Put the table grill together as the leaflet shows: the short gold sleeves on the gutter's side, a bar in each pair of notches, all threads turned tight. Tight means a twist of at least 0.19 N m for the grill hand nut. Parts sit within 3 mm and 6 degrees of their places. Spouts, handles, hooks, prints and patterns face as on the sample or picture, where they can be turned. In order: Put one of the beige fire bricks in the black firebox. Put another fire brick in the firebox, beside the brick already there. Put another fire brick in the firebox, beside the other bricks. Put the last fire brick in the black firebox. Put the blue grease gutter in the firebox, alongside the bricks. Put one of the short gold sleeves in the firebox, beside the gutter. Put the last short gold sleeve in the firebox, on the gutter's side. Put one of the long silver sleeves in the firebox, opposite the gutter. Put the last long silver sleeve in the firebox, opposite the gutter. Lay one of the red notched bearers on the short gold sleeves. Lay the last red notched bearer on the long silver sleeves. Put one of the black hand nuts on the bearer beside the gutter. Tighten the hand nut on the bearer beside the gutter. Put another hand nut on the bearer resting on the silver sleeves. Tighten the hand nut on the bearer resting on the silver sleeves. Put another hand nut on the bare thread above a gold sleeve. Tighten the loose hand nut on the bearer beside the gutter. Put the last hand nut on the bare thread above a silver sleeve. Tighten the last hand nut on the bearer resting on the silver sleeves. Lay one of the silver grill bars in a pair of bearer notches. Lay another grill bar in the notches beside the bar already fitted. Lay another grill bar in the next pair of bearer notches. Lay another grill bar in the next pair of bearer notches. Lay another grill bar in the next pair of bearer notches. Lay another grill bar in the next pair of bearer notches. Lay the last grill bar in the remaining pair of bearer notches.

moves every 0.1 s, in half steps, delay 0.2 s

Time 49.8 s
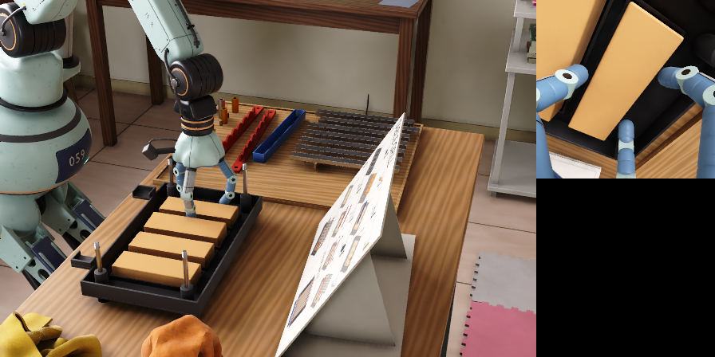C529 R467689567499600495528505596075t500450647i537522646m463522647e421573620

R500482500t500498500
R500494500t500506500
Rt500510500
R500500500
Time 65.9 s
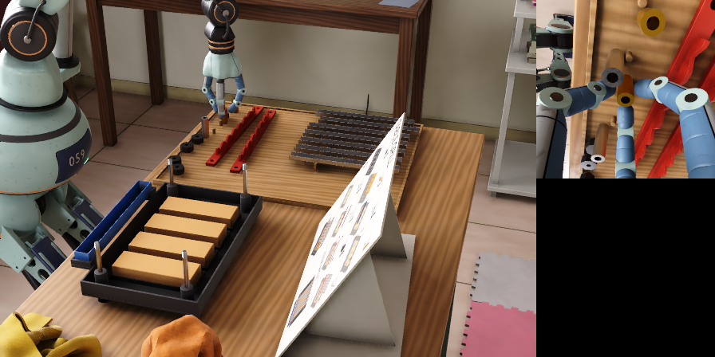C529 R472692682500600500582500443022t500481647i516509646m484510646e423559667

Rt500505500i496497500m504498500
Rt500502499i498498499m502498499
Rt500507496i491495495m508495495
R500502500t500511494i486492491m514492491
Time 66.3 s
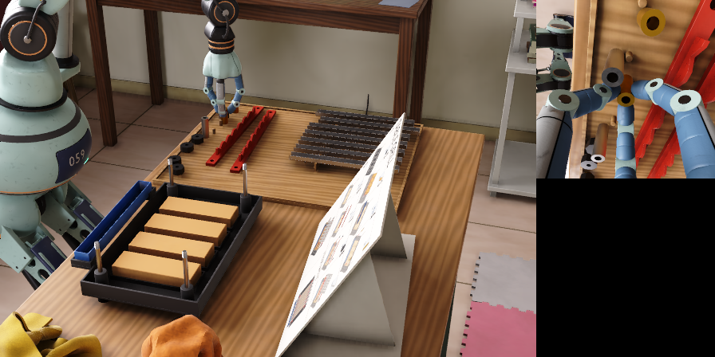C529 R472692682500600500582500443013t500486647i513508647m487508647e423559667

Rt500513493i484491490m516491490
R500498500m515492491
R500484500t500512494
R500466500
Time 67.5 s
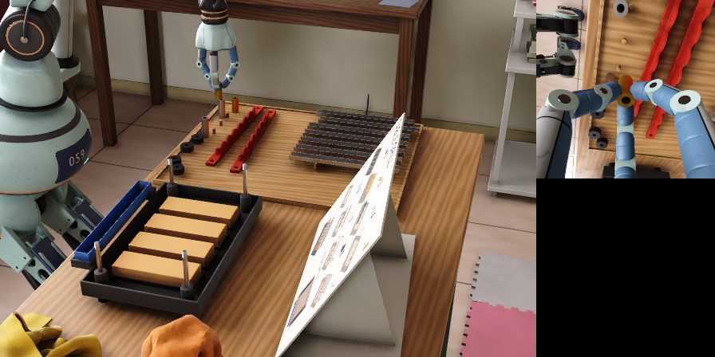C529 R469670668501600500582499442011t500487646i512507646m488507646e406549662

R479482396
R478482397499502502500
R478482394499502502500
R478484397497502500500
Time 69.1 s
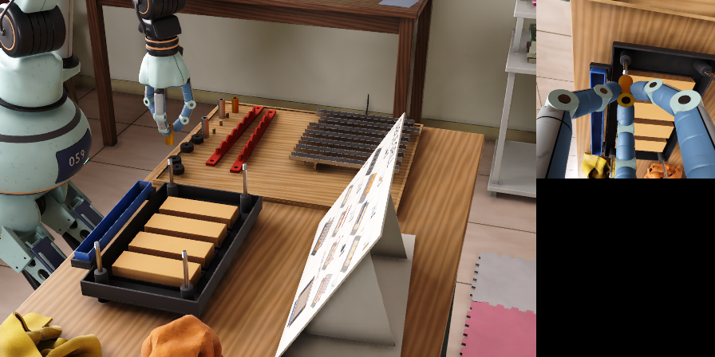C529 R451658584500600500578500437011t500487646i512507646m488507646e401551640

hold
hold
R500514500501500498500
R500526500
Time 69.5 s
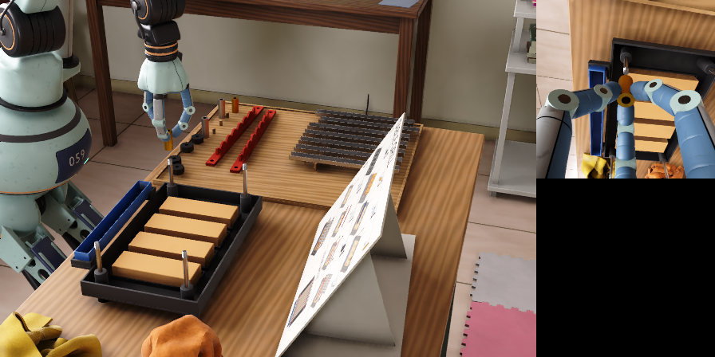C529 R451659583500600500578500437011t500487646i512507646m488507646e402552639

R500526500501500498500
R500520500
R500518500
R500516500
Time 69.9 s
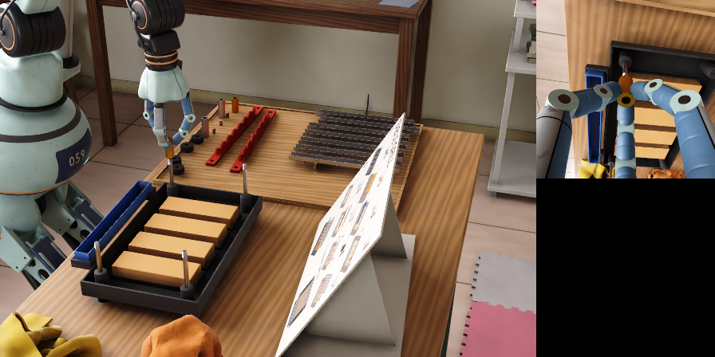C529 R451664583501600501578500437011t500487646i512507646m488507646e403553637

R500510500
hold
hold
hold
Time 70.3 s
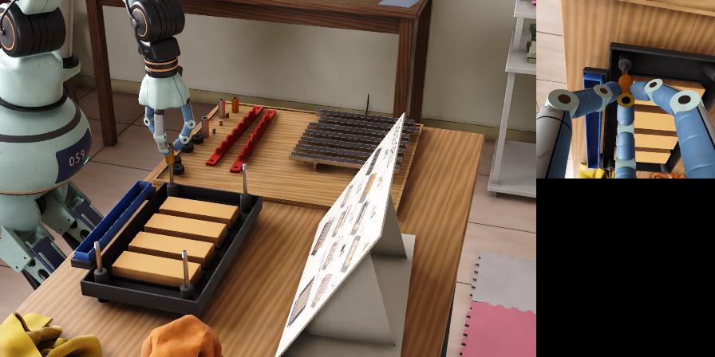C529 R451667583501600501578500437011t500487646i512507646m488507646e405554636

R500514500
R500528500
R500538500
R500540500
R500534500
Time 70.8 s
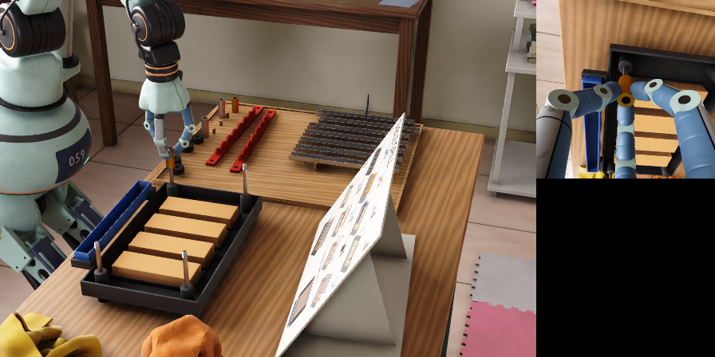C529 R451669583501600500578500437011t500487646i512507646m488507646e406555635

R500524500
R499520502
R500518500
R500510500
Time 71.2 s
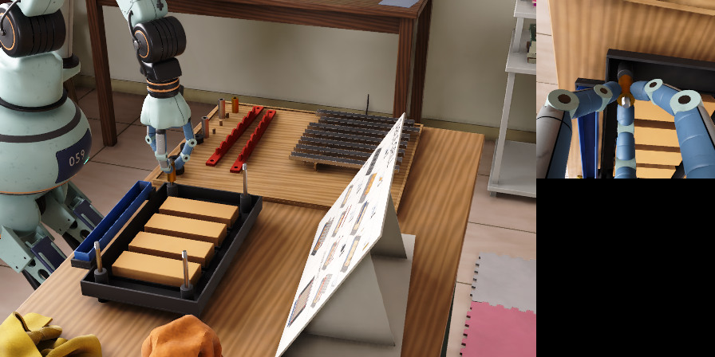C529 R451677583501600501578500437011t500487646i512507646m488507646e408557632

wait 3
Rt500506497i492495495m507496496
R500502500t500499500i499500500m501500500
Rt500498500i502501500m498501500
Rt500496500i503502500m497502500
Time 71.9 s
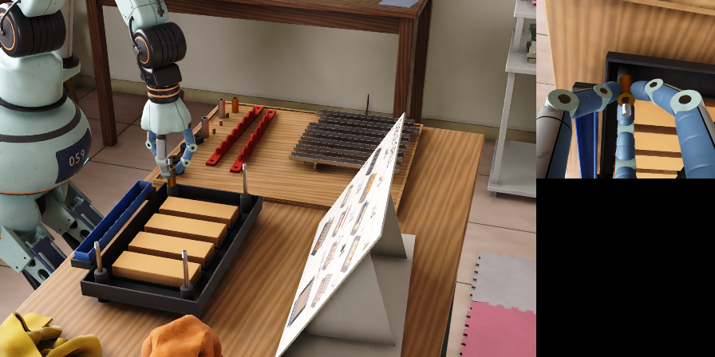C529 R451679583501600500578500437012t500487646i512507646m488507646e409558631

Rt500496500i503502500m496502500
hold
Rt500498500i502501500
Rt500498500i502501500
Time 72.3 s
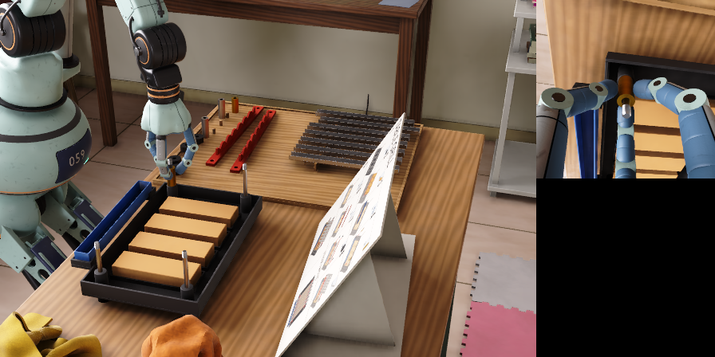C529 R451680583501600501578500437020t500482646i515509646m485509646e409558631

hold
Rm499500500
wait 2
R500484500
R500466503
R503446515500506500500
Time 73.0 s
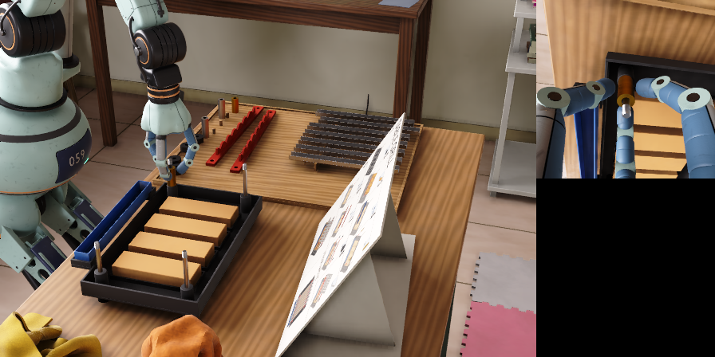C529 R451679583501600501578500437024t500480646i517510646m483510646e409558631

R508438532500512500500
R516456562502524501500
R522486590502534501500
R525504600500536500500
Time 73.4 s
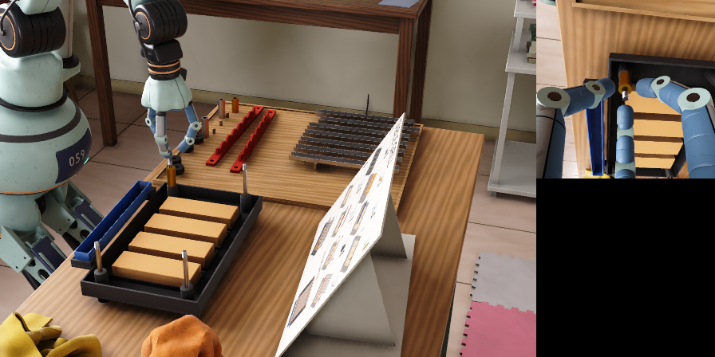C529 R452668588501600500573499432024t500480646i517510646m482510646e405553637

R525506600500538500500
R525508600503538500500
R525510603503538500500
R523508601500538500500
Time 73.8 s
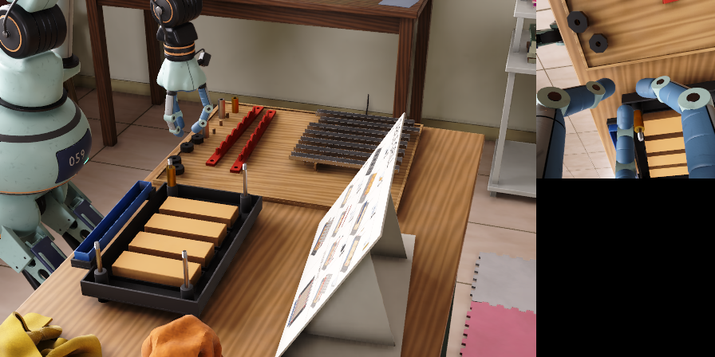C529 R457668609501600500552499414024t500480646i517510646m482510646e403550646

R523508601500538500500
R523508601503538500500
R526508601503538500500
R526508598501538498500
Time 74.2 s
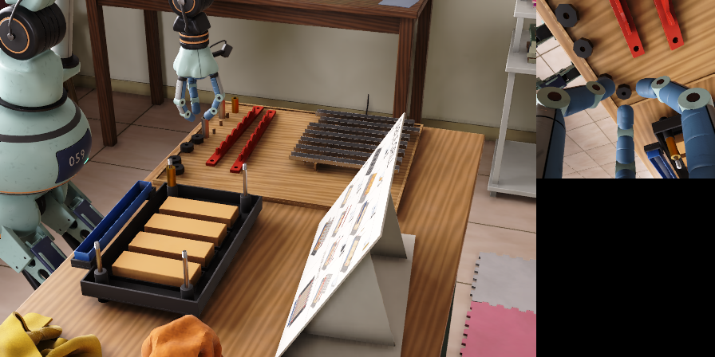C529 R462670628500600499530499404024t500480646i517510646m482510646e402549652

R525510600501538498500
R523510601503538500500
R525510603502540501500
R526508601502538501500
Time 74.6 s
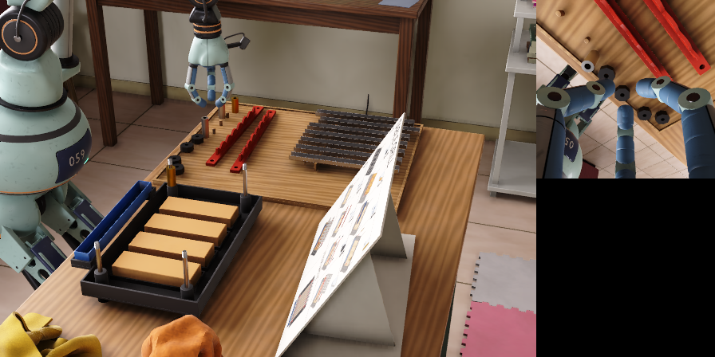C529 R468672653501600499498499400024t500480646i517510646m482510646e405549657

R525508600501538498500
R525508600501538498500
R523510599503538500500
R524512597503538500500
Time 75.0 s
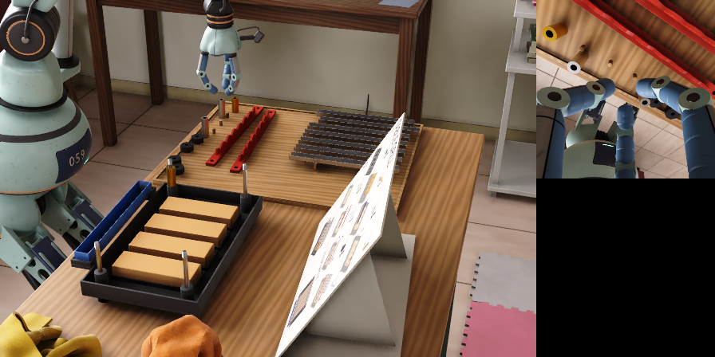C529 R473674675500600499470499405024t500480646i517510646m482510646e410551663

R522516590500534500500
R514524563500524500500
R508530532501512498500
R503520513
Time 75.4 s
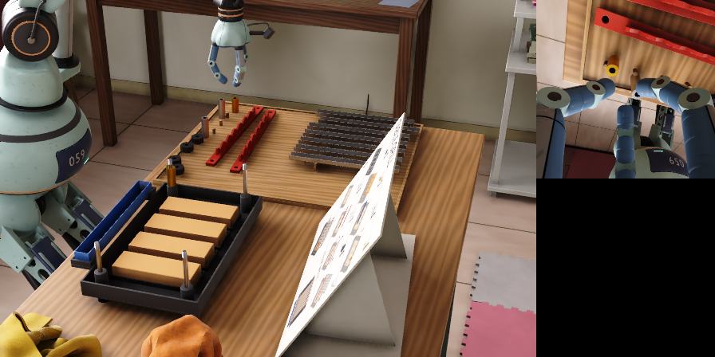C529 R477676694500600499448499414024t500480646i517510646m482510646e418556671

R500506503503502500500
hold
R501500498500500500500
R500500500
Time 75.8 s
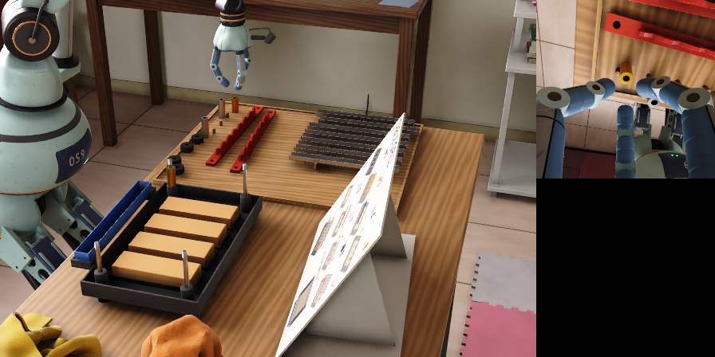C529 R478680698500600500443500418024t500480646i517510646m482510646e421558673

hold
hold
hold
R500518500t500502499i498498499m502499499
R500534500t500506498i492495497m508496497
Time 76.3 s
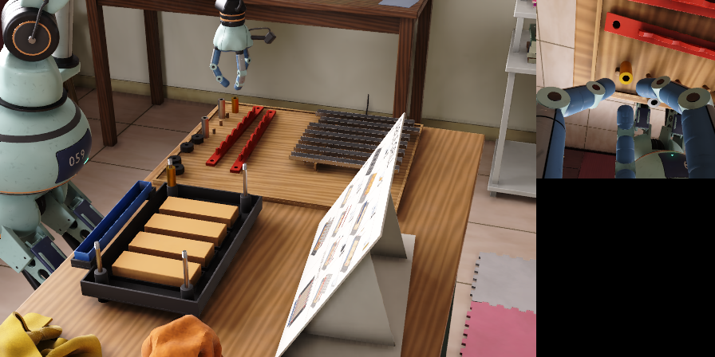C529 R478680698500600500443500418024t500480646i517510646m482510646e421558673

R500540500t500502500i497498499m503499499
R500538500t500505498i493496497m507496497
R500532500t500497502i504502502m496502502
R500524500
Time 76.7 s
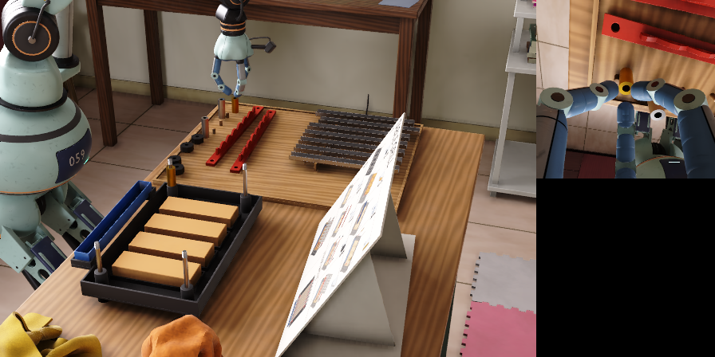C529 R478687698500600500443500418015t500483645i513507645m487508644e424560674

R500514500i506503503
Rt500499500i502501501
hold
hold
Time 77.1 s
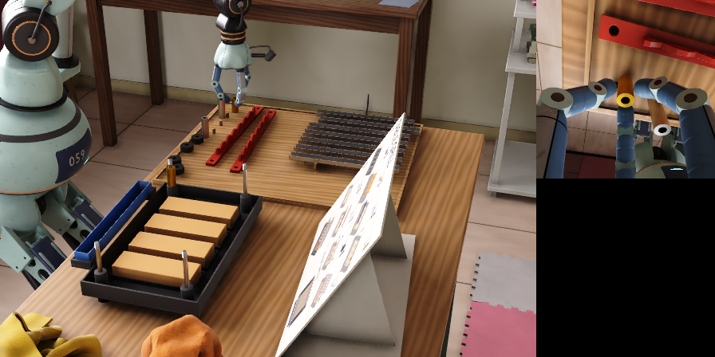C529 R478692698500600500443500418022t500481647i516509647m484509646e427563675

Rt500505500i495498500m504498500
hold
Rt500505500i495497500m504498500
Rt500505500i495497500m504498500
Rt500502499i496498498m503498499
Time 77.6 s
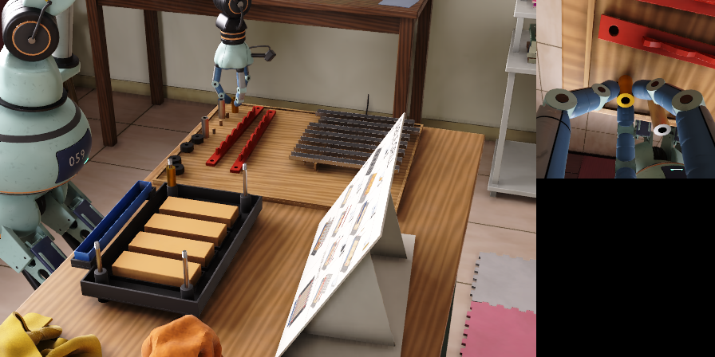C529 R478692698500600500443500418016t500484647i514508647m486508646e427563675

Rt500507496i491494494m509495495
R500502500t500511494i485491490m515491491
Rt500513493i484490490m516491490
R500492500
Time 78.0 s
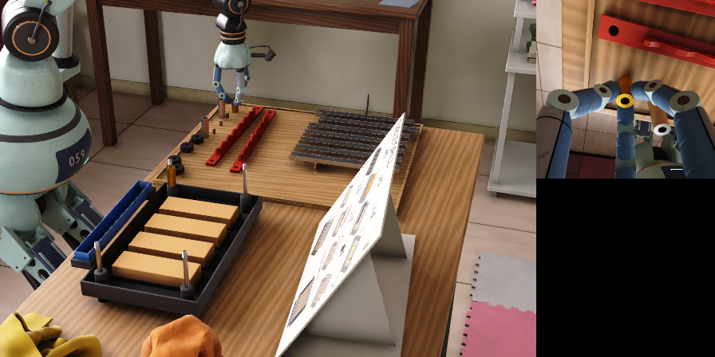C529 R478692698500600500443500418012t500486646i511507647m487507646e427563675

R500476500
R499454494t500512494
R497432485
R489428460
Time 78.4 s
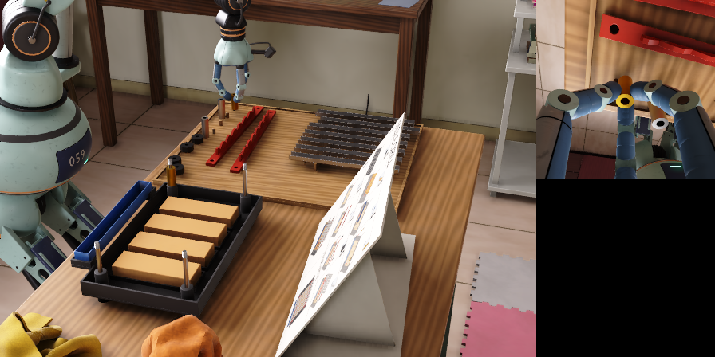C529 R478688698500600500443500418011t500487646i511507646m488507646e426562675

R480442430
R476462409
R474476399500502500500
R472484395
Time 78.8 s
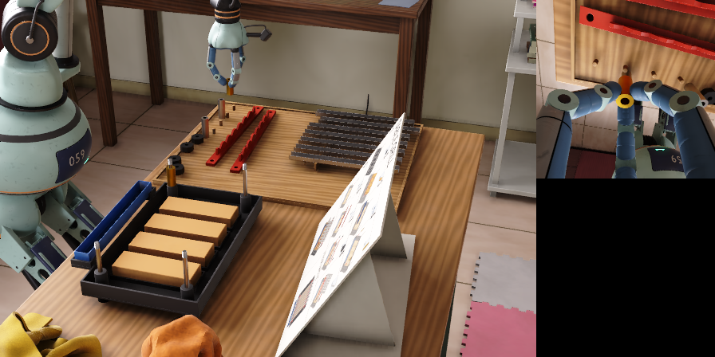C529 R476676689500600500443500418011t500487646i511507646m488507646e416554669

R472486392499502502500
R474486396
R473486393
R472486395497502500500
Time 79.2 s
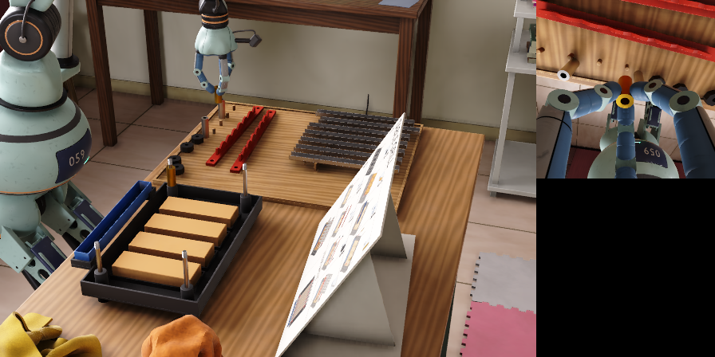C529 R469671664500600501442501419011t500487646i511507646m488507646e407550661

R472486395
R472486392
R473486393i486491491m514490491
R473486393499502502500
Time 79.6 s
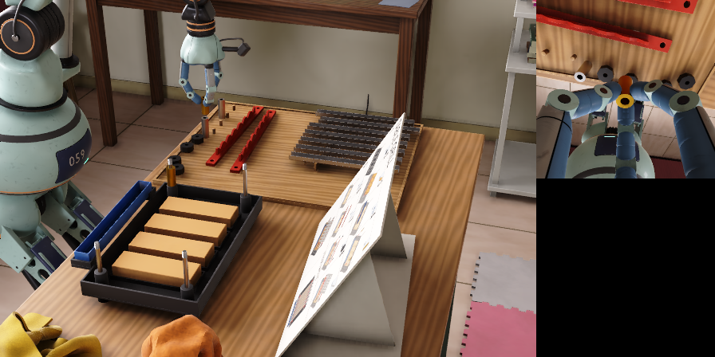C529 R463668641500600500441501419011t500487646i511507646m488507646e401547656

R473486393
R473486393
R472486392
R472486392497502500500
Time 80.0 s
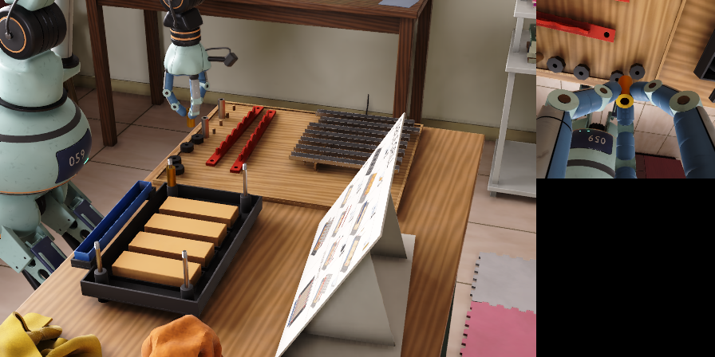C529 R457665618500600501440501420011t500487646i511507646m488507646e399547651

R473486393
R473488393
R473490393499502502500
R473490393
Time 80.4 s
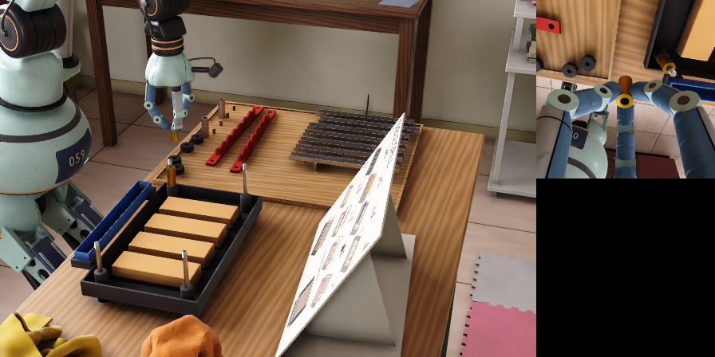C529 R451662595500600500440500420011t500487646i511507646m488507646e400549645

R472492395
R472492395
R472492395497502500500
R472492395
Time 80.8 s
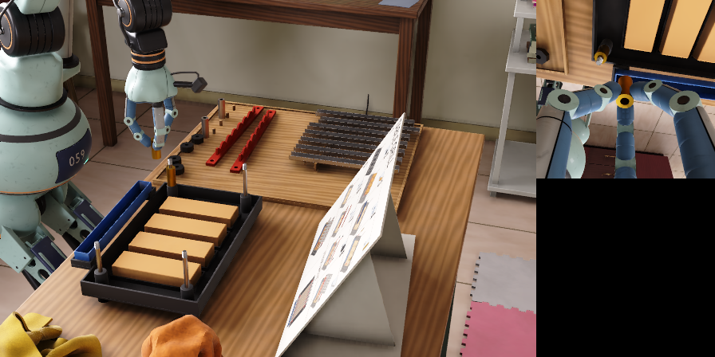C529 R445660572500600500439500421011t500487646i511507646m488507646e402553634

R472492395500502500500
R473492393
R472492392
R472492395497502500500
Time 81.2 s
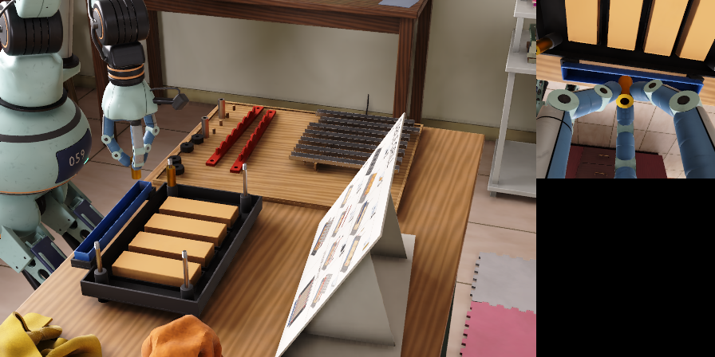C529 R439658549500600501438501422011t500487646i511507646m488507646e403560621

R472492395
R474494396
R474498399
R480508420
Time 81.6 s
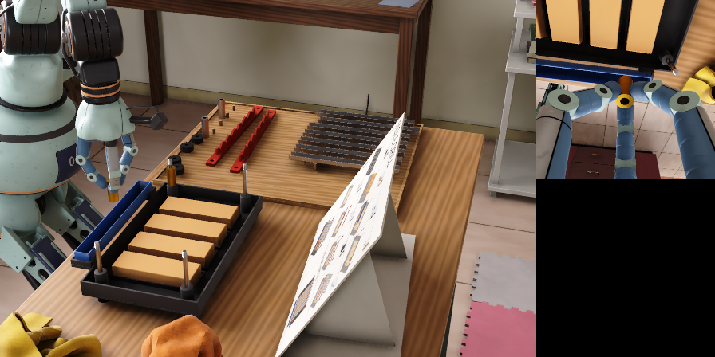C529 R433656526500600500437500422011t500487646i511507646m488507646e403571606

R488520452
R493520477
R498510493i487490492
hold
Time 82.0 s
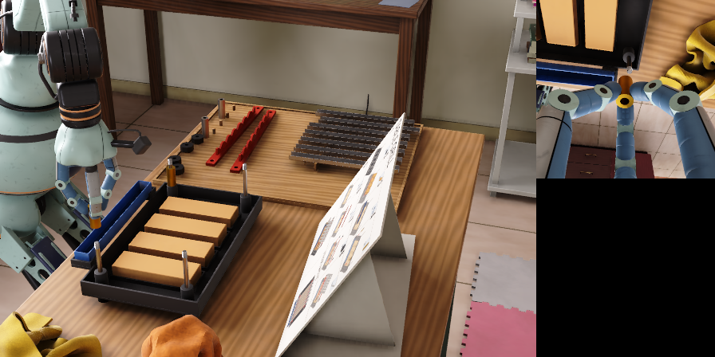C529 R430659511500600500437500422011t500487646i511507646m488507646e401585593

R502500501
R501500498500502500500
hold
R500500500
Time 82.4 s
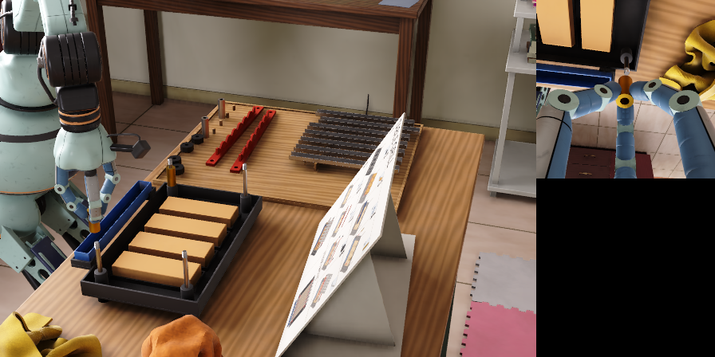C529 R429660511500600500437500422011t500486646i511506646m488507646e401586592

R500506500
R498518499
R500526497503500500500
R501524498
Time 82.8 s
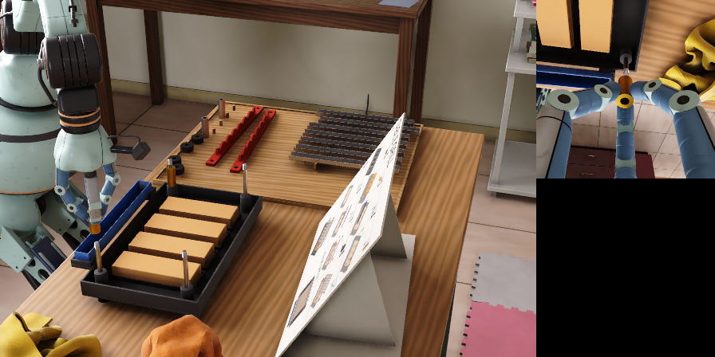C529 R429661511500600500437500423011t500486646i511506646m488507646e401586592

R500520500
R499518502
R500514500
hold
